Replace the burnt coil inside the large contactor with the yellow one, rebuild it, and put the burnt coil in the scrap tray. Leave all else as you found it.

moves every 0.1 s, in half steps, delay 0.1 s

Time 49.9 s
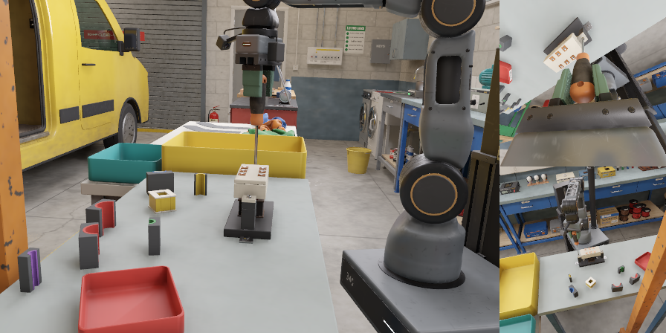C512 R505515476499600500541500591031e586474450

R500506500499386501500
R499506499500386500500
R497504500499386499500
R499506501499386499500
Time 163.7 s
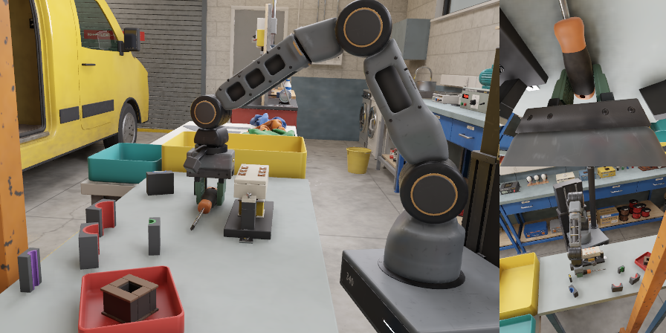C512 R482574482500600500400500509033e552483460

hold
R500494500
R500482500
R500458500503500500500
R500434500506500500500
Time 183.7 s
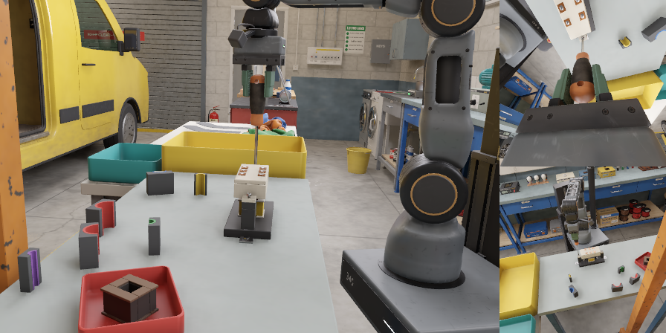C512 R505515476500600501405500531031e585474450

R499508501500614500500
R499508501501614499500
R499508501501614499500
R500508500501614499500
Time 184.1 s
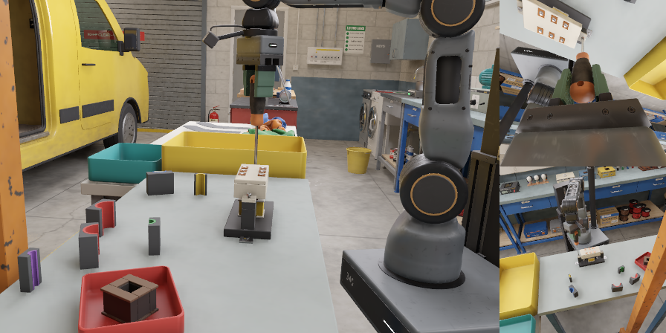C512 R505515476500600500467500595031e585474450

R500508500501614499500
R500508500501614499500
R499508501500614500500
R499508501500614500500
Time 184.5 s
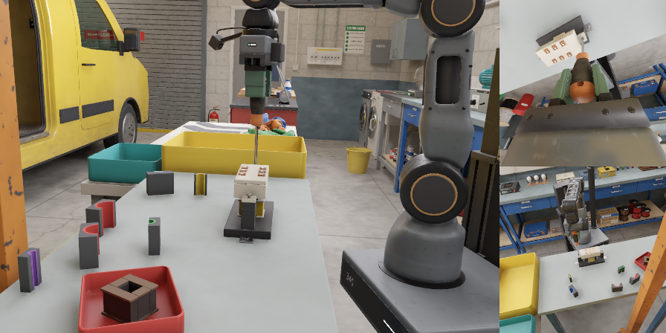C512 R505515476500600500547500588031e585474450

R499508501501614499500
R500508500501614499500
R500508500501614499500
R500508500500616500500
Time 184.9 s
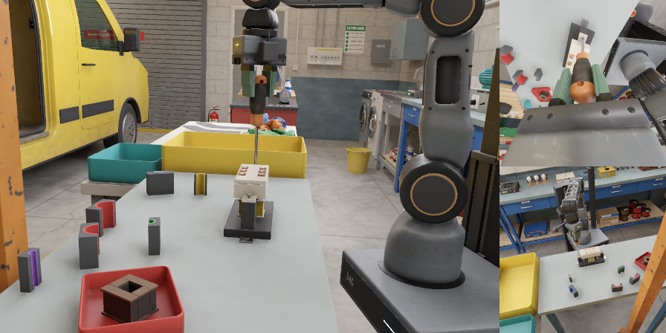C512 R505515476500600500594500534031e585474450

R499508501499614499500
R499508501499614499500
R500508500501614499500
R499508499501614499500
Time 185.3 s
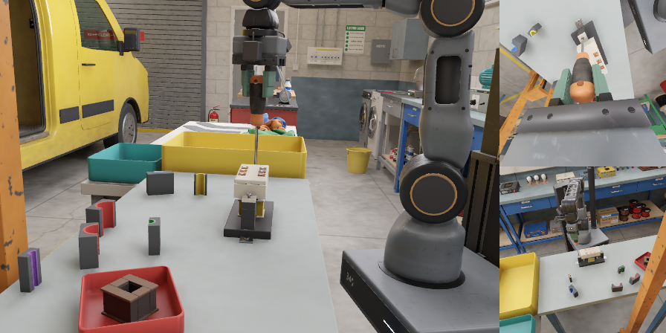C512 R505515476500600499589500454031e585474450

R500508500501614499500
R499508501499612499500
R500508500500608500500
R500508500501594499500
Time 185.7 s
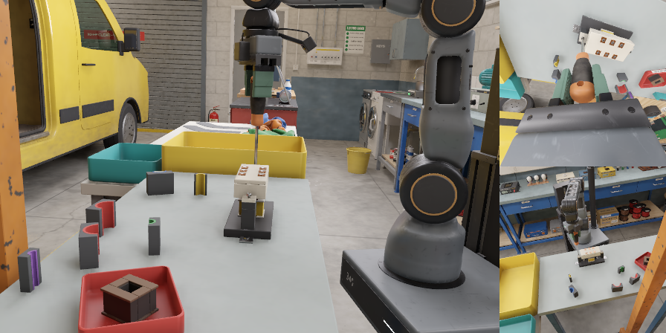C512 R505515476499600500527500404031e586474450

R499508499501558499500
hold
hold
hold
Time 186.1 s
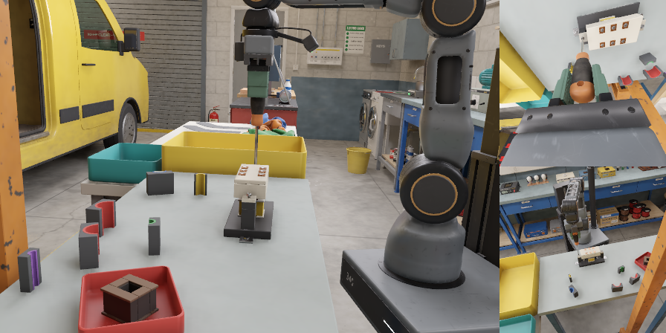C512 R505515476499600500493500400031e586474450

R499496501
R499486501499494499500
R500484500499462501500
R500492500499426501500
R500498500500404500500
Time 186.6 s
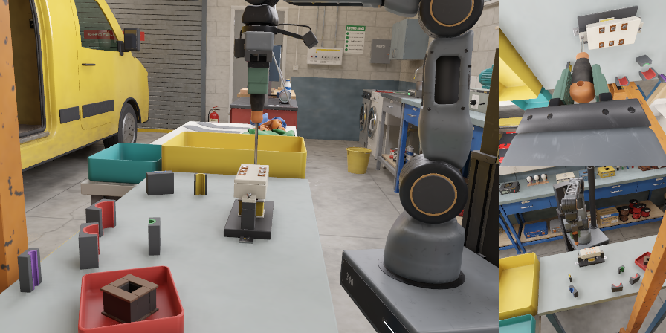C512 R505513476499600500512500401031e585474451

R500500500500394500500
R500500500499388501500
R500500500499388501500
R500500500500388500500
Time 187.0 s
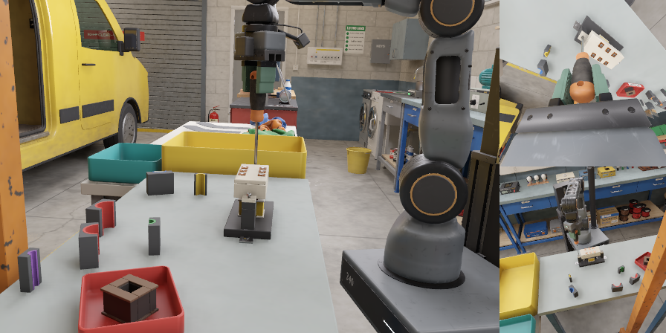C512 R505513476500600500572500430031e585474451

R501498501500388500500
R500498500500386500500
R500500500499386499500
R500500500499386499500
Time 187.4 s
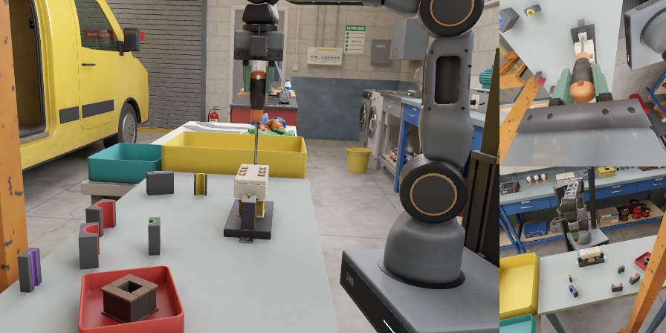C512 R505513476500600500600500505031e585474451

R500500500499388501500
R500500500499388501500
R500500500500388500500
R500500500500388500500
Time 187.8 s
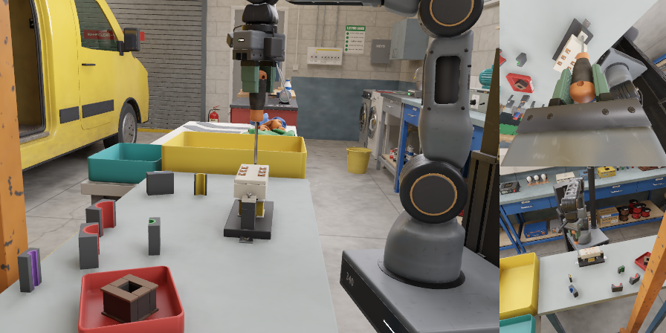C512 R505513476500600500564500577031e585474451

R500500500499386501500
R500500500499386501500
R500500500500388500500
R500498500500388500500
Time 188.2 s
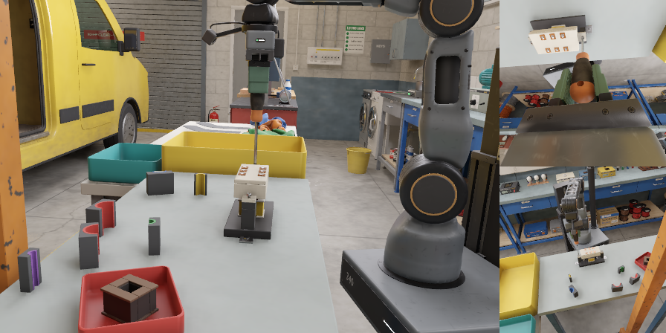C512 R505513476500600500486500599031e585474451

R500498500500388500500
R500500500500388500500
R500500500500388500500
R500500500499394501500
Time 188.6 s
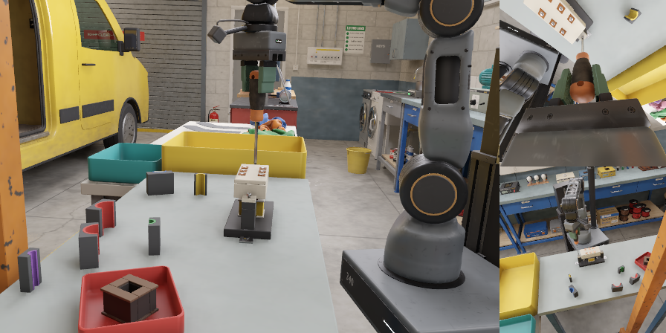C512 R505513476500600501418500558031e585474451

R500500500499408501500
R500500500500444500500
hold
R500498500500496500500
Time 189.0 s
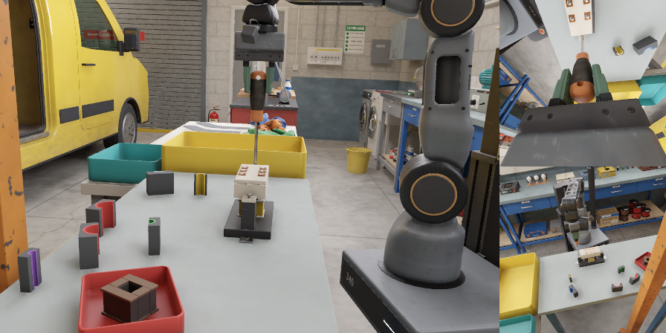C512 R505513476500600501400500498031e585474450

hold
hold
R500512500
R500522500500508500500
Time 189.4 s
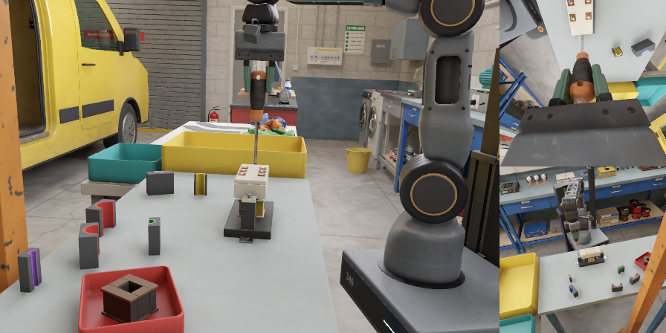C512 R505513476500600501400500496031e585474450

R500518500500538500500
R500508500500574500500
R500508500500598500500
R500508500500608500500
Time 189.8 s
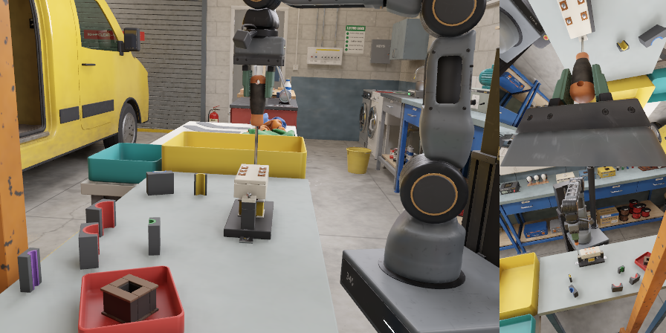C512 R505515476499600501403499523031e586474450

R499508501499612499500
R499508501499614499500
R497508500501616499500
R499508499501614499500
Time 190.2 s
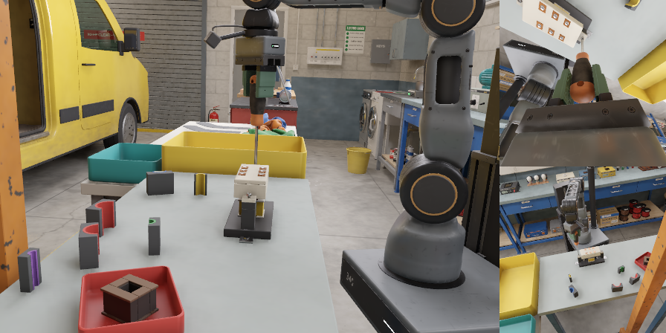C512 R505515476500600500449500586031e585474450

R500508500500614500500
R500508500500614500500
R499508501500614500500
R499508501499614499500
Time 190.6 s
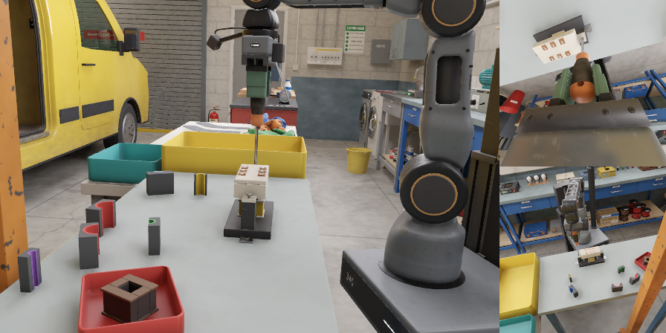C512 R505515476500600500529500596031e586474450

R499508501500614500500
R499508499501614499500
R499508499501614499500
R499508501500614500500
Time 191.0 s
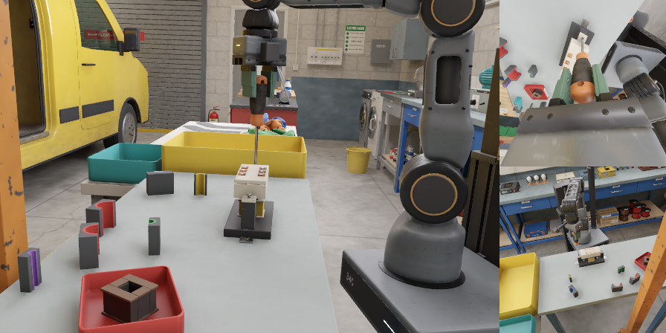C512 R505515476500600500590500543031e585474451

R499508501500614500500
R499508501500614500500
R500508500501614499500
R500508500501614499500
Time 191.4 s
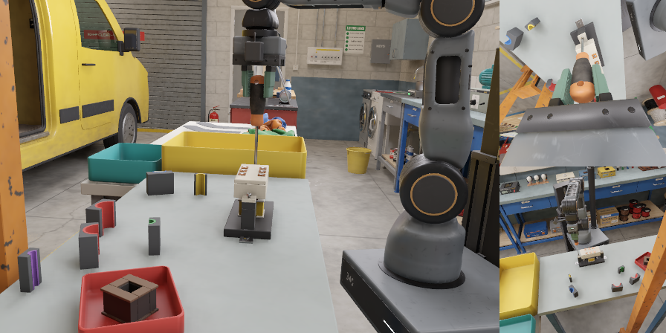C512 R505515476500600499593500463031e585474451

R500508500501614499500
R499508501501612499500
R499508501501606499500
R499508501501592499500
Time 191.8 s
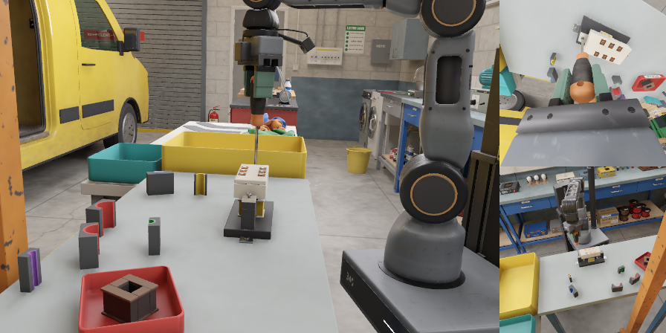C512 R505515476499600500536500407031e586474450

R500508500500558500500
hold
hold
hold
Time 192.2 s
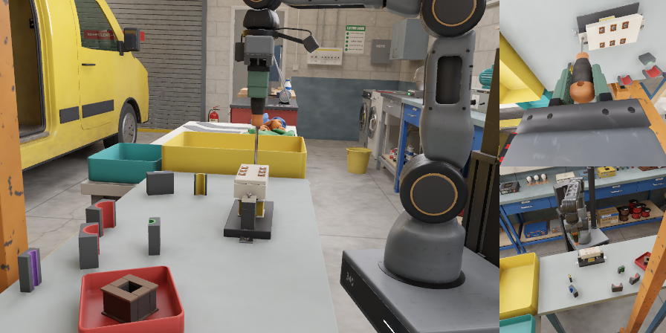C512 R505515476499600500493500400031e586474450

R499496501
R499486501500494500500
R500484500500462500500
R501492499500428500500
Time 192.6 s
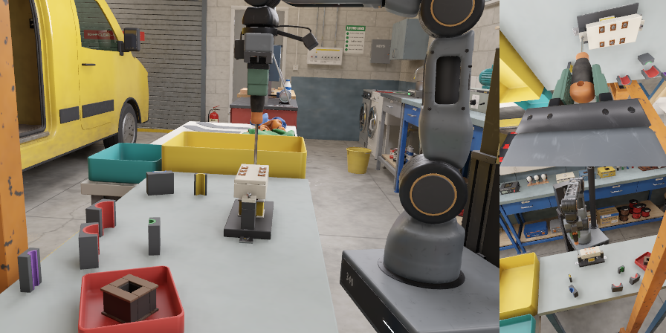C512 R505514476499600500498500400031e585474450

R500498500500404500500
R500500500500392500500
R500500500499388501500
R500500500499388501500
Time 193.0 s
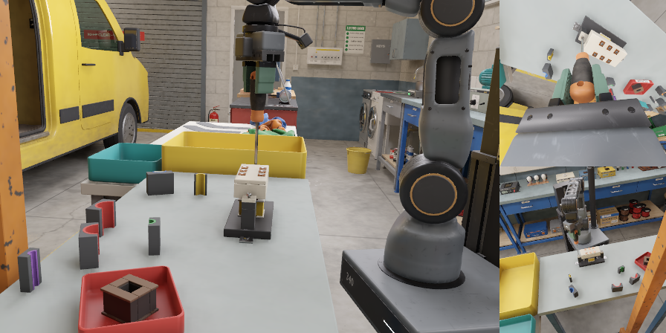C512 R505513476500600500564500423031e585474450

R500500500500388500500
R500498500500388500500
R500500500499388499500
R500500500499388499500
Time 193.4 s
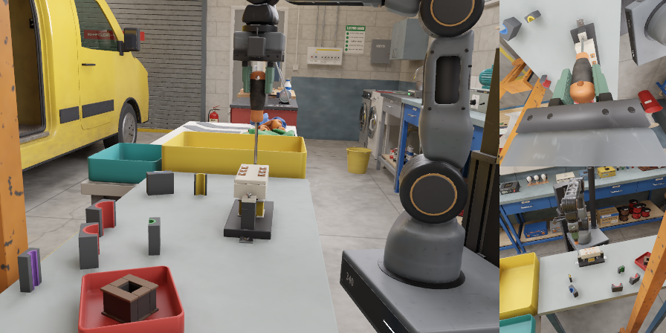C512 R505513476500600500600500495031e585474451

R500500500500388500500
R500500500499386501500
R500500500499388501500
R499500501500388500500
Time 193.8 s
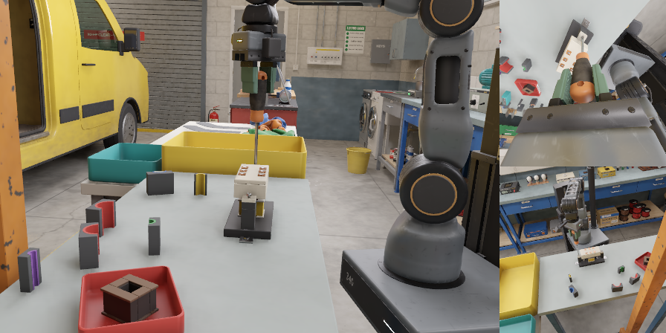C512 R505513476500600500571500570031e585474451

R500500500500388500500
R500500500500386500500
R500498500499388501500
R500498500499388501500
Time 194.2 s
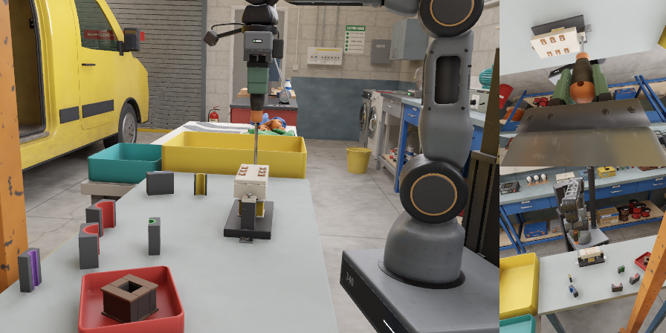C512 R505513476500600501497499600031e585474451

R500500500500388500500
R500500500500388500500
R500500500500386500500
R500500500500388500500
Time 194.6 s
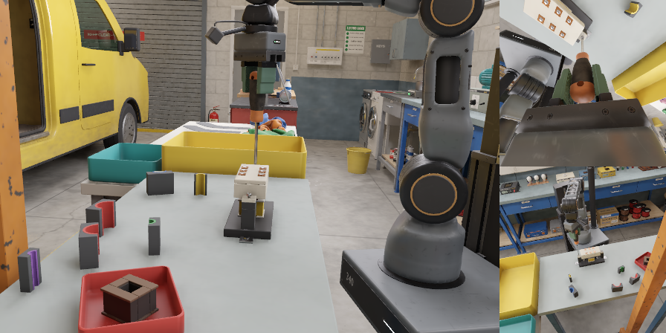C512 R505513476500600500424500566031e585474451

R500500500500396500500
R500498500499408501500
R500498500499444501500
R500500500500480500500
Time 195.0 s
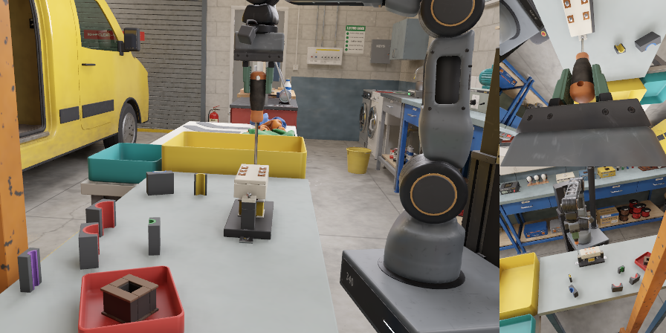C512 R505513476499600500400499500031e585474450

R500500500
hold
R500500500500500500500
R500512500
R501520501500506500500
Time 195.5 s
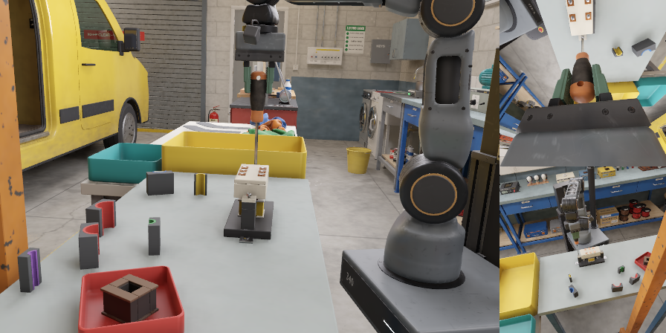C512 R505514476500600501400500497031e585474450

R501516501500538500500
R501508501500574500500
R499508501501598499500
R499508501501608499500
